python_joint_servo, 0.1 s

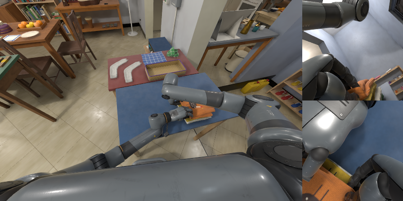R joints 44 52 -65 109 51 -96 -35, 495 -252 75, 12 -82 -56, -8 56 -83, 1, tips 18 40 122, 24 58 125, 6 58 124, -13 52 121. L joints 13 3 -60 72 -38 26 52, 379 -275 76, 11 -82 -57, -15 55 -82, 3, tips 15 -38 123, 24 -57 125, 6 -58 125, -13 -52 122. Torso joints 685. Camera 122 -8 649, 57 -6 -82, -10 -99 0
right.servo_j([0.763, 0.911, -1.142, 1.896, 0.884, -1.673, -0.611])
right.gripper.move(0.001)
right.move_thumb(0.018, 0.040, 0.122)
right.move_index(0.024, 0.058, 0.125)
right.move_middle(0.006, 0.058, 0.124)
right.move_ring(-0.013, 0.052, 0.121)
left.servo_j([0.228, 0.052, -1.045, 1.250, -0.669, 0.456, 0.915])
left.gripper.move(0.003)
left.move_thumb(0.015, -0.038, 0.123)
left.move_index(0.024, -0.057, 0.125)
left.move_middle(0.006, -0.058, 0.125)
left.move_ring(-0.013, -0.052, 0.122)
torso.move(0.685)

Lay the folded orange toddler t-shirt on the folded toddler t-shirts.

right.servo_j([0.764, 0.910, -1.140, 1.901, 0.886, -1.679, -0.607])
right.gripper.move(0.005)
right.move_thumb(0.017, 0.035, 0.123)
right.move_index(0.024, 0.060, 0.124)
right.move_middle(0.006, 0.061, 0.124)
right.move_ring(-0.014, 0.061, 0.121)
left.servo_j([0.225, 0.059, -1.047, 1.261, -0.671, 0.453, 0.919])
left.gripper.move(0.004)
left.move_thumb(0.017, -0.036, 0.123)
left.move_index(0.024, -0.058, 0.124)
left.move_middle(0.006, -0.060, 0.124)
left.move_ring(-0.014, -0.060, 0.121)
